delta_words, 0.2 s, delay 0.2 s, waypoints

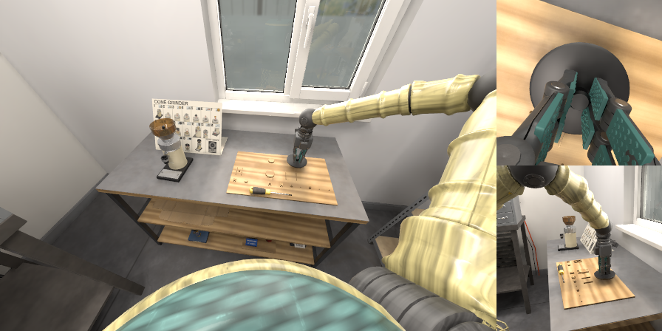R 266 596 666, -1 100 1, 99 1 -14, 18. Camera 665, 0 70 71, 100 0 0

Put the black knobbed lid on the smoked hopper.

R left 10 up 5 tipaway 0 close 5
